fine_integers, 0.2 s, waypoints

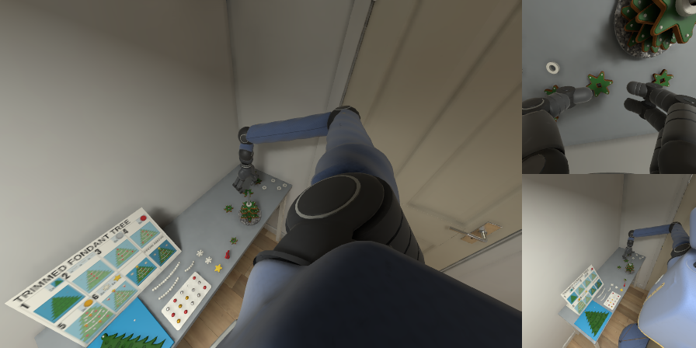R 595 -635 100, 5 1 -100, 24 97 2, 52, tips 0 -38 162, 15 36 163, -15 36 163. Base. Head -55 43. Camera 102 -80 899, 42 -60 -68, -82 -57 0
59536,-63527,9987,3799,30737,267,5190,0,-3811,16161,1517,3637,16299,-1517,3621,16320,0,0,0,-9656,7427

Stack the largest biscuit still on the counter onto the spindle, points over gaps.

61065,-66075,6441,3535,31212,258,5189,0,-3733,16131,1517,3631,16268,-1517,3645,16323,-1,-6,-1,-9652,7427
